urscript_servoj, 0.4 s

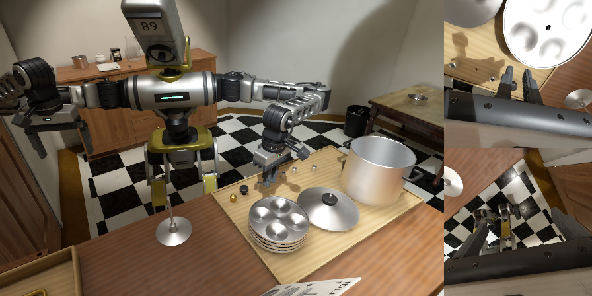R joints 111 67 -79 117 -68 112 -124, 340 -280 258, 0 0 -100, 0 -100 0, 110. L joints 88 64 -80 114 93 -98 82, 397 275 128, 0 -1 -100, 53 -85 0, 18. Torso joints 345. Base. Camera 968 60 638, -83 11 -55, 14 99 -2
servoj([1.9378, 1.1658, -1.3851, 2.0437, -1.1800, 1.9561, -2.1728]) # right
rq_move(0) # right
servoj([1.5351, 1.1181, -1.3969, 1.9841, 1.6197, -1.7037, 1.4304]) # left
rq_move(214) # left
set_torso([0.345])
set_base([0.000, 0.000, 0.0000])

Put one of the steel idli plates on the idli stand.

servoj([1.9372, 1.1649, -1.3846, 2.0438, -1.1806, 1.9567, -2.1714]) # right
servoj([1.4667, 1.2042, -1.4073, 1.8236, 1.5530, -1.6427, 1.3800]) # left
set_base([0.000, 0.000, 0.0001])
